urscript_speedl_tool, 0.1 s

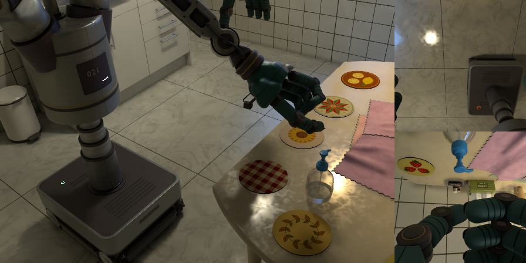R 283 678 928, 71 63 -32, 42 -1 91, 0, tips 0 -1 233, 37 18 174, 0 17 173, -37 18 174. L 118 556 1428, -1 100 0, -64 0 -77, 202, tips 0 120 232, 37 -117 234, 0 -117 234, -37 -117 234. Camera 959, -5 59 81, 100 9 0

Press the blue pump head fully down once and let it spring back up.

speedl(in_tool([0.008, 0.006, -0.175, 0.00, 0.00, 0.00]), a=5) # right
rq_move(255) # right
set_thumb([0.000, 0.000, 0.000]) # right
set_index([0.000, 0.000, 0.000]) # right
set_middle([0.000, 0.000, 0.000]) # right
set_ring([0.000, 0.000, 0.000]) # right
speedl(in_tool([0.000, 0.000, 0.000, 0.00, 0.00, 0.00]), a=5) # left
rq_move(0) # left
set_thumb([0.000, 0.000, 0.000]) # left
set_index([0.000, 0.000, 0.000]) # left
set_middle([0.000, 0.000, 0.000]) # left
set_ring([0.000, 0.000, 0.000]) # left
